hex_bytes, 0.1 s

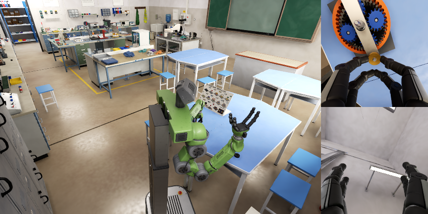R 464 540 824, -7 -99 -10, -96 9 -28, 126, tips 18 -74 147, 18 74 147, -18 74 147, -18 -74 147. L 402 1149 1560, 0 100 -1, 96 0 27, 21, tips 19 18 145, 18 -19 145, -18 -5 145, -18 5 145. Base. Camera 1233, 0 51 86, 100 0 0

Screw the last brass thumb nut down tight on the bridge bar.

8008008008008008000008008008008008008008008008008008008007F97FC7FD8067FA86FF30800800800800800800800800800800800800800800800
